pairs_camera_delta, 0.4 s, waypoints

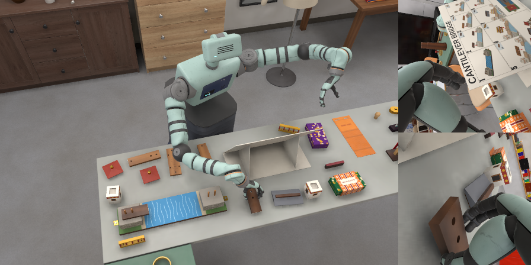R 252 303 1571, 8 85 51, 97 -18 15, 44, tips 13 12 105, 18 70 106, 3 67 105. L 613 -152 1560, 32 86 39, 84 -45 30, 81, tips 12 9 104, 18 -87 104, 4 -88 105. Base. Camera 1445, 0 -63 -78

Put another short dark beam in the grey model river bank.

R: position x=-21 y=-17 z=-77 rotation rx=-1.2 ry=+9.0 rz=+8.0 grip=-16 thumb thumb_x=+1 thumb_y=+19 thumb_z=-3 index index_x=-1 index_y=-14 index_z=-2 middle middle_x=+0 middle_y=-5 middle_z=-1 | L: position x=+0 y=-1 z=+0 thumb thumb_x=+0 thumb_y=+0 thumb_z=+0 index index_x=+0 index_y=-1 index_z=+0 middle middle_x=+0 middle_y=+0 middle_z=+0 | base forward=+0 left=+0 turn_left=+0.0
